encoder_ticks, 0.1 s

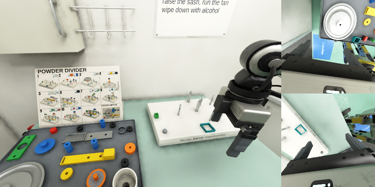R joints 107 68 -88 127 -74 100 -13, 331 -256 182, 0 0 -100, -96 28 0, 110. L joints 72 117 -53 128 -71 101 -165, 217 439 198, 0 0 -100, 0 -100 0, 110. Torso joints 442. Base. Head -4 31. Camera 131 -7 440, 86 -6 -51, -6 -100 0
3266,2823,1046,3491,1206,3189,1898,110,2872,3375,1440,3499,1241,3202,174,110,442,0,0,2048,2006,2396

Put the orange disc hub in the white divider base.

3265,2821,1045,3491,1205,3188,1900,110,2873,3376,1439,3500,1241,3200,174,110,442,-2,0,2069,2006,2395
